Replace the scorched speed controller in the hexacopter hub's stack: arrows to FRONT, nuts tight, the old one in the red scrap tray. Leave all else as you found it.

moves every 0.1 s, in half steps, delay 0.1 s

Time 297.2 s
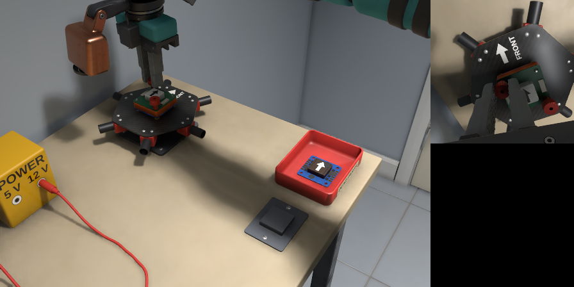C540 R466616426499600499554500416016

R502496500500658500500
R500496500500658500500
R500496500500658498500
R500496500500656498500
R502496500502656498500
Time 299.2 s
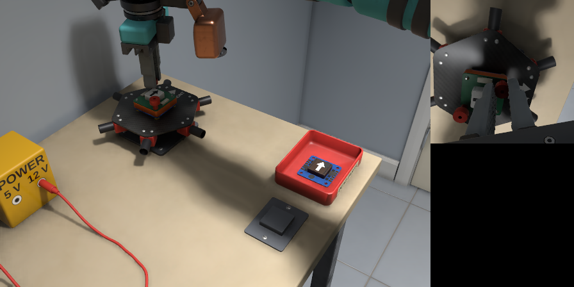C540 R466616426500600500538500592016

hold
hold
hold
hold
R502498498
hold
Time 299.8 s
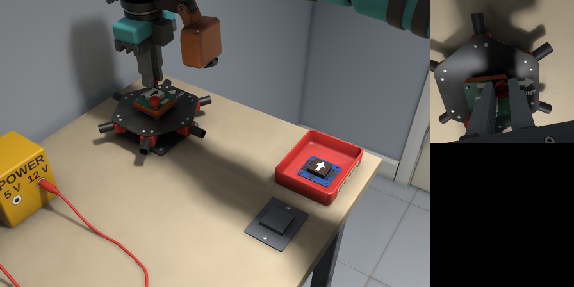C540 R466616426500600500550500587016

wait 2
R502496498500498500510
R502496500500488500509
R502496500500448500500
R500496498500404500500
R500498498500370500500
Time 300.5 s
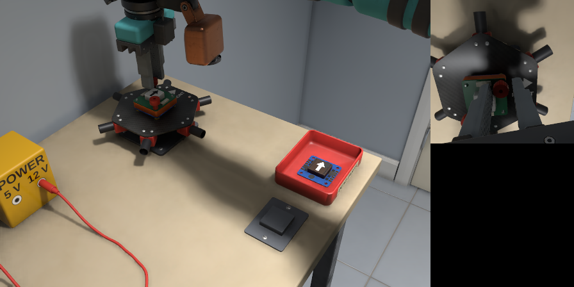C540 R466616426500600500532500595025

R500498498500352500500
R500498498502346500500
R500496498502344500500
R500496498502344500500
R500496498500344500500
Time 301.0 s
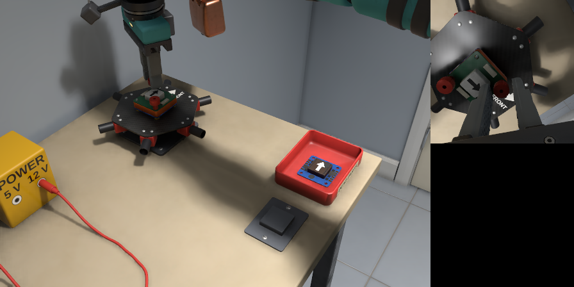C540 R466616426500600500438500579025

R500498498500344500500
R500498498500344500500
R502498498500344502500
R502496498500344502500
R502496498500344502500
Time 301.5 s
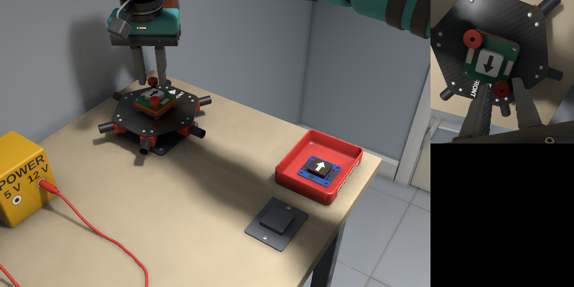C540 R466616426500600500401500487025

R500496498502344502500
R500498498502344500500
R500498498500344500500
R502498498500344500500
R502496498500344500500
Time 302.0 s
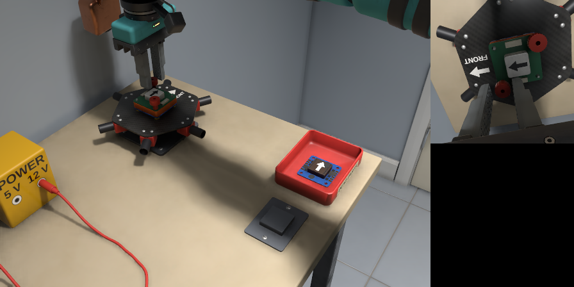C540 R466616426500600500460500408025

R502496498500344502500
R500496498500344500500
R500498498500342500500
R500498498500342500500
R500498498498344500500
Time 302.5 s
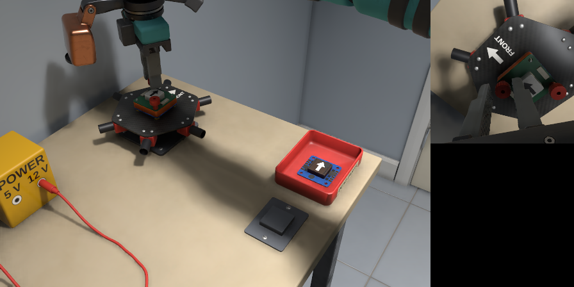C540 R466616426500600500559500419025

R502496498498344500500
R500496498500344500500
R502496498500344500500
R500496498500344500500
R500498498500352500500
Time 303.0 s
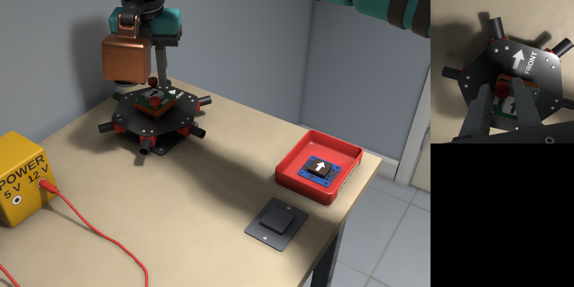C540 R466616426500600500600500509025

R500498498500390500500
R500498498500434500500
hold
R502498498500490498475
hold
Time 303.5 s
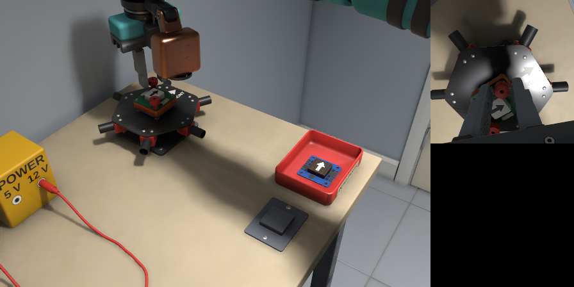C540 R466616426500600499584500555017

R502498498
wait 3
R502498498502546500500
R502498498502590500500
R502498498502630500500
R502498498500646500500
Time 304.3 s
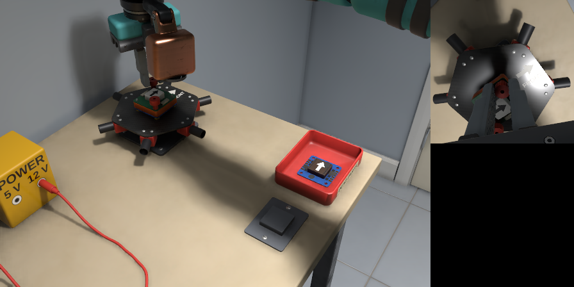C540 R466616426500600500594500533016

R502498498500650500500
R502498498500652500500
R502498498500652500500
R502498498500652500500
R502498498500652500500
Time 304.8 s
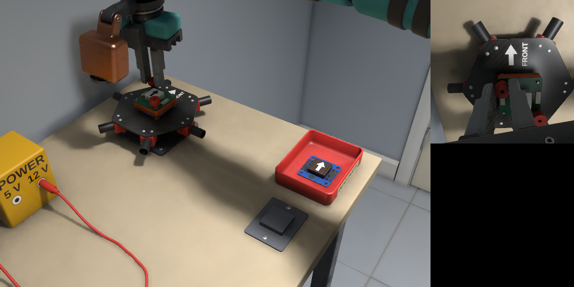C540 R466616426500600500580500439016

R500498498500652500500
R500496498500652500500
R500496498500652500500
R500496500500652500500
R500496500500652500500
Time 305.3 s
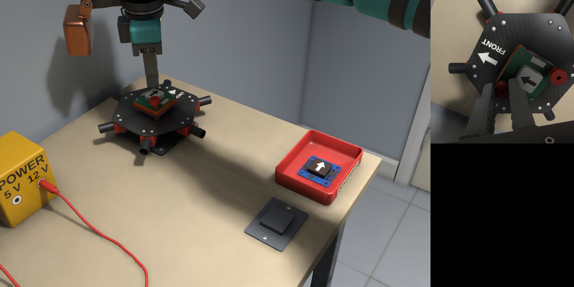C540 R466616426500600500491500400016

R500496500500652500500
R500496500500652500500
R502496500500652500500
R502496500502652500500
R502496500502652500500
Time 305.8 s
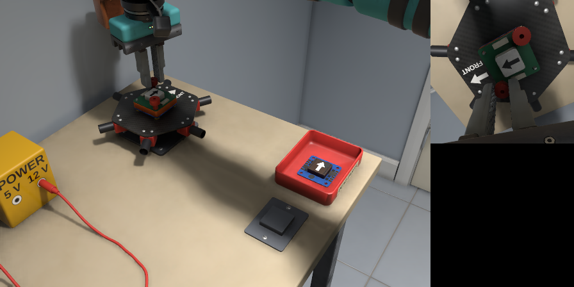C540 R466616426500600500411499454016

R502496500502646498500
R502496500500626498500
R502496500500602498500
R502496500500584500500
R502496498500574500500
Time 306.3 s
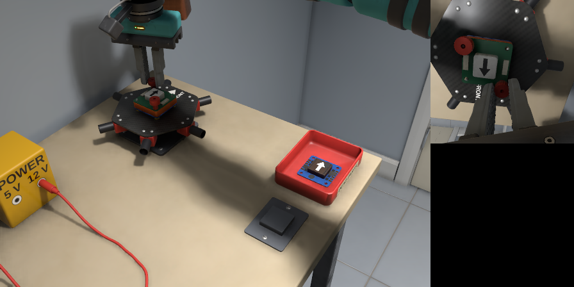C540 R466616426500600500407500537016

R500496498500570500500
R500496498500566500500
R500496498500554500500
R500496498500542500500
R500498498500492500500
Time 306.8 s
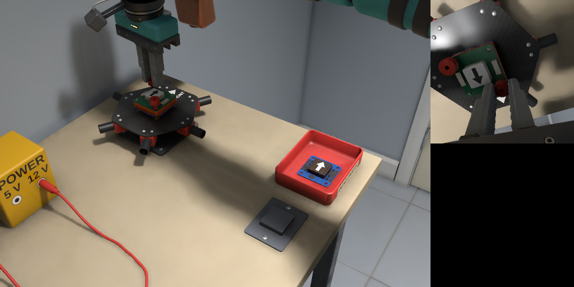C540 R466616426500600500431500572016

hold
hold
hold
hold
R502498498500534500500
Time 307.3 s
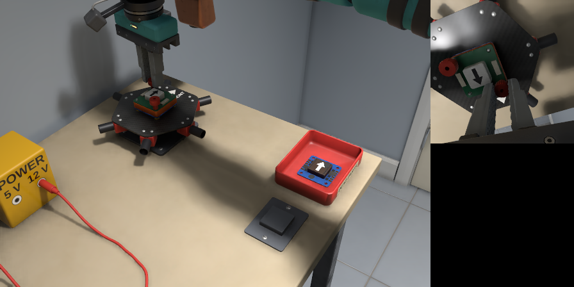C540 R466616426500600500427500568016

R502498498500570500500
R502498498500602500500
R500498498500610500500
R500498498500584500500
hold
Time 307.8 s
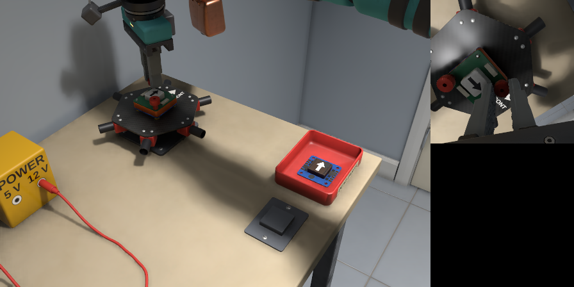C540 R466616426500600500466500594017

hold
hold
hold
hold
R500496500500500500514
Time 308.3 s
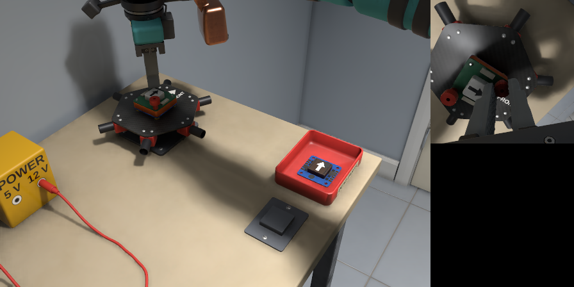C540 R466616426500600500480500598016

hold
hold
hold
R502494496
R502478496
R502458496502498500500
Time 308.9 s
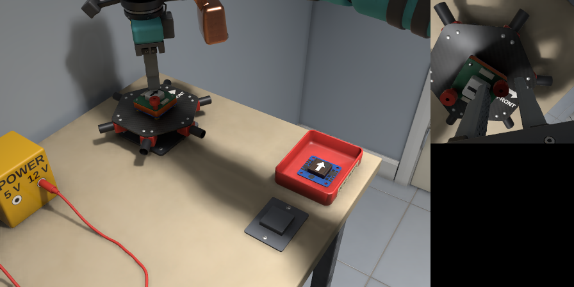C540 R466616426500600500480500598030

R507428491504480502500
R512408481509454507500
R522408469515418510500
R532420458523390513540
R536442452529370510540
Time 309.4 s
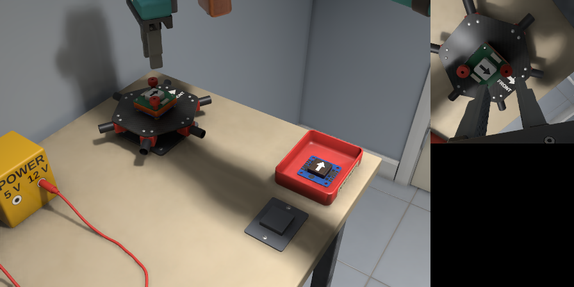C540 R468601423495600505449493586040

R539456449533360508540
R539466447538358505528
R539468447542356501500
R539470447547358498500
R539470447551360494500
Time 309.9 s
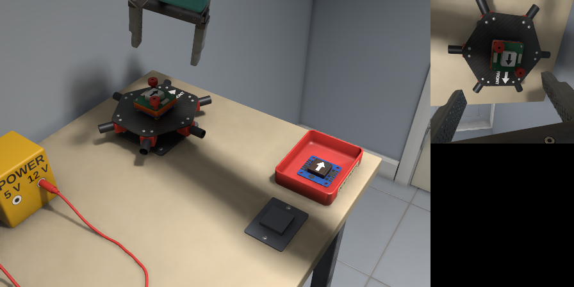C540 R476594413480596518403479507090

R539470449554368491500
R536472452554378489500
R531476460546400488500
R524482469536424490500
R514488482523454493500
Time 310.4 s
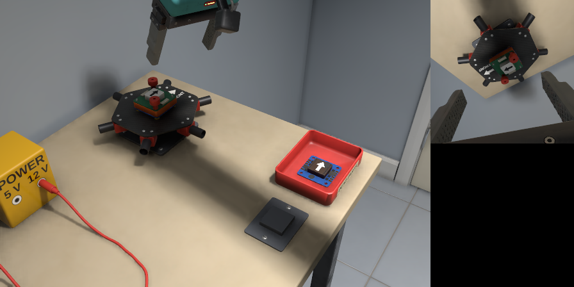C540 R482590405468591528426495433090

hold
hold
hold
hold
hold
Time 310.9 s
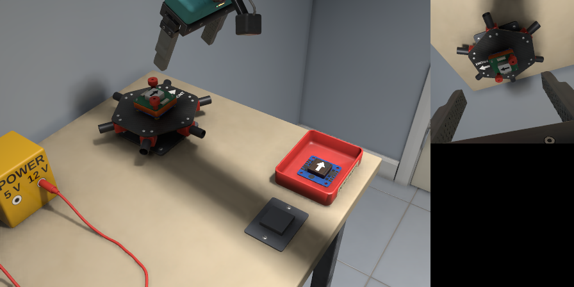C540 R483589404467589530433500425090

hold
hold
hold
hold
hold
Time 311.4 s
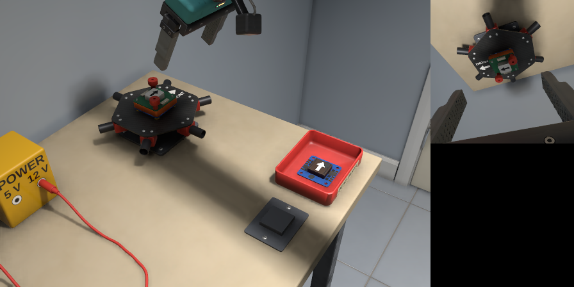C540 R483589404467589530433500426090

done
